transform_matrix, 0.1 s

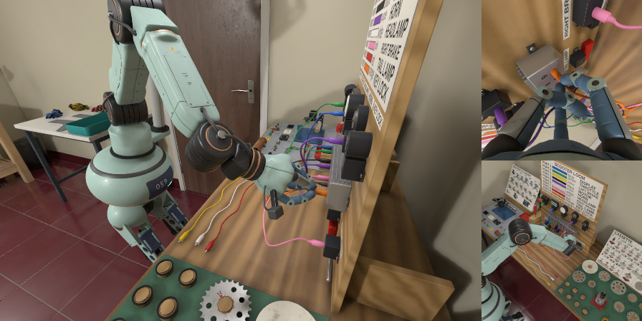R 644 -134 1009, 70 48 -53, -71 48 -51, 14, tips 0 28 102, 8 1 142, -8 2 142. Base. Camera 658 -554 1305, -35 80 -48, 92 38 -4
matrix: -0.009 -0.711 0.703 0.644 -0.736 0.481 0.476 -0.134 -0.677 -0.513 -0.528 1.009; gripper: 0.014; thumb: 0.000 0.028 0.102; index: 0.008 0.001 0.142; middle: -0.008 0.002 0.142
base: 0.000 0.000 0.000

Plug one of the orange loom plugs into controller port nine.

matrix: -0.009 -0.710 0.704 0.643 -0.736 0.481 0.476 -0.135 -0.677 -0.514 -0.526 1.010; gripper: 0.021; thumb: 0.000 0.028 0.101; index: 0.017 0.006 0.141; middle: -0.017 0.007 0.141
